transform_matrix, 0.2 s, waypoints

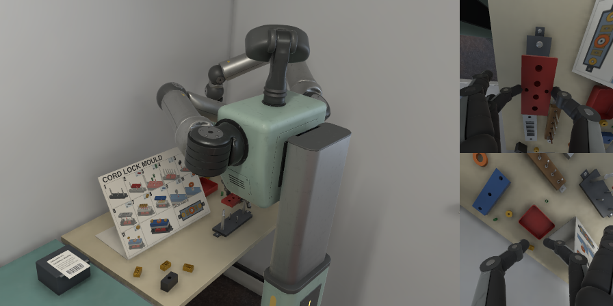R 529 -260 233, 0 0 -100, -82 57 0, 23, tips 0 -21 144, 23 103 129, 0 19 147, -23 103 129. L 288 -159 133, -1 0 -100, 99 12 -1, 46, tips 0 33 145, 23 -78 145, 0 -31 146, -23 -78 145. Base. Camera -629 968 1018, 58 -68 -44, -73 -68 8
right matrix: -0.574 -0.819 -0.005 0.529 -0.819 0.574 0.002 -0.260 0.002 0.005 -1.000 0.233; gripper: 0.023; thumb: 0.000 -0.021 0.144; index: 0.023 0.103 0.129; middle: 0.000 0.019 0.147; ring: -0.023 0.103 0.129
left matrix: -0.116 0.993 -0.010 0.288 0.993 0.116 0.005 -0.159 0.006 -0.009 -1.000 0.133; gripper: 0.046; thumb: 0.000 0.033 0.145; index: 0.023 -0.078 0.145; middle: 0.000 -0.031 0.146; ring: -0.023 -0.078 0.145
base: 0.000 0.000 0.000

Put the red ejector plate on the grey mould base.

right matrix: -0.574 -0.819 -0.006 0.529 -0.819 0.574 0.001 -0.259 0.002 0.005 -1.000 0.232; thumb: 0.000 -0.021 0.145; index: 0.023 0.103 0.128; middle: 0.000 0.020 0.147; ring: -0.023 0.103 0.128
left matrix: -0.116 0.993 -0.007 0.287 0.993 0.116 -0.001 -0.159 0.000 -0.007 -1.000 0.101; gripper: 0.031; thumb: 0.000 0.016 0.141; index: 0.023 -0.077 0.145; middle: 0.000 -0.004 0.137
